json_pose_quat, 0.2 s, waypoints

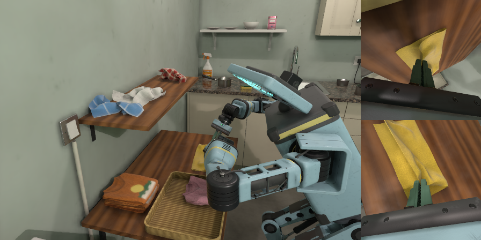R 469 -197 856, 40 50 -77, 92 -18 36, 3. L 454 7 855, 31 -58 -75, 80 -26 54, 2. Base. Camera 321 1062 1491, 24 -90 -37, -97 -26 -1
{"right": {"position": [0.469, -0.197, 0.856], "rotation": [0.050, -0.690, -0.639, -0.336], "gripper": 0.003}, "left": {"position": [0.454, 0.007, 0.855], "rotation": [0.354, 0.795, 0.492, -0.021], "gripper": 0.002}, "base": [0.000, 0.000, 0.000]}

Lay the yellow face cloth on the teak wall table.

{"right": {"position": [0.459, -0.198, 0.839], "rotation": [0.056, -0.690, -0.639, -0.336], "gripper": 0.001}, "left": {"position": [0.442, 0.006, 0.839], "rotation": [0.356, 0.794, 0.493, -0.012], "gripper": 0.000}, "base": [0.000, 0.001, 0.000]}
